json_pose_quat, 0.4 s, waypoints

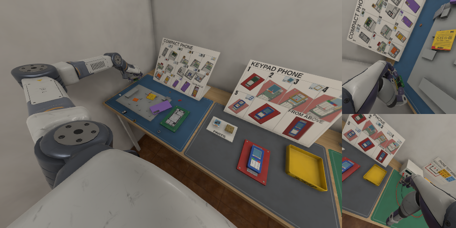R 405 -425 1112, 0 0 -100, 100 0 0, 96, tips 15 -12 123, 21 106 124, 4 106 125, -13 107 122, -28 104 102. L 510 689 917, 11 33 -94, -95 31 0, 18, tips 17 -23 106, 17 -70 108, 6 -43 68, -10 -41 61, -22 -40 55. Head 39 50. Camera 110 48 1385, 50 40 -77, 62 -78 0
{"right": {"position": [0.405, -0.425, 1.112], "rotation": [0.000, -0.707, -0.707, 0.000], "gripper": 0.096, "thumb": [0.015, -0.012, 0.123], "index": [0.021, 0.106, 0.124], "middle": [0.004, 0.106, 0.125], "ring": [-0.013, 0.107, 0.122], "little": [-0.028, 0.104, 0.102]}, "left": {"position": [0.510, 0.689, 0.917], "rotation": [0.144, -0.577, 0.797, 0.106], "gripper": 0.018, "thumb": [0.017, -0.023, 0.106], "index": [0.017, -0.070, 0.108], "middle": [0.006, -0.043, 0.068], "ring": [-0.010, -0.041, 0.061], "little": [-0.022, -0.040, 0.055]}, "head": [0.673, 0.873]}

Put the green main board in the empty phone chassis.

{"left": {"position": [0.510, 0.686, 0.917], "rotation": [0.140, -0.572, 0.802, 0.105], "gripper": 0.015, "thumb": [0.017, -0.026, 0.105], "index": [0.018, -0.066, 0.107], "middle": [0.006, -0.043, 0.069], "ring": [-0.010, -0.040, 0.061], "little": [-0.021, -0.040, 0.055]}}
